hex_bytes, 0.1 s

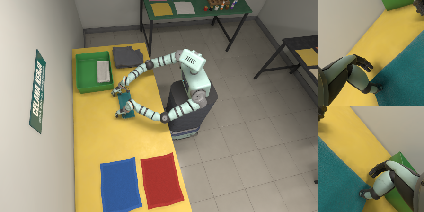R -256 1501 955, 0 100 0, -97 0 -25, 46, tips 13 9 104, 17 69 105, 3 68 105. L -201 1501 744, 0 100 0, 97 0 24, 46, tips 13 -10 104, 18 -69 105, 3 -68 105. Base. Camera 1532, 8 87 49, 100 -9 0

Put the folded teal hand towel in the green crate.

7FE82A7F480080080072B8008008008008008008008008007F97D07FB7F380680C726800800800800800800800800800800800800
